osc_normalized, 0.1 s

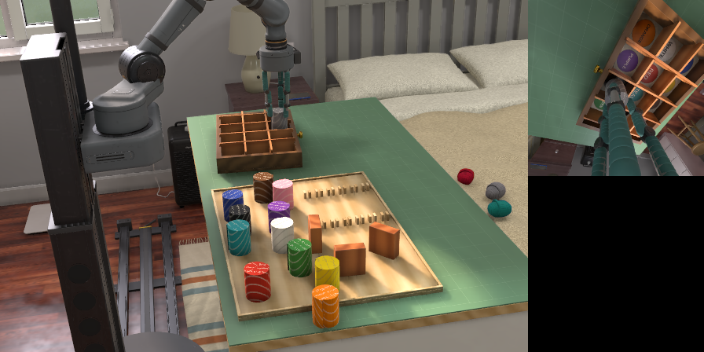R 518 261 105, 0 0 -100, -42 -91 0, 41. Base. Camera 156 -1715 861, 14 89 -44, 98 -18 -5

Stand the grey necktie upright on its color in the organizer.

[0.001, 0.001, -0.055, 0.000, 0.000, 0.000, 0.36, 0.000, 0.000, 0.000]
